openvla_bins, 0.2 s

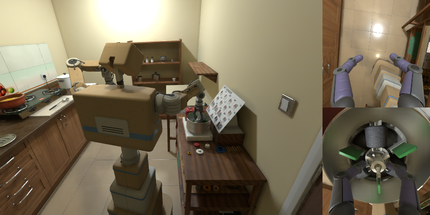R 319 107 1314, 4 90 43, 43 37 -82, 48, tips 0 -33 146, 0 32 146. L -425 -99 1336, -2 70 71, 99 -10 12, 65, tips 0 41 146, 0 -41 146. Base. Camera 822, -4 -90 -43

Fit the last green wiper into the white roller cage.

128 129 127 128 128 128 98 128 128 128 128 128 128 128 128 128 128 128 128 132 128 128 128 128 128 128 128 128 128
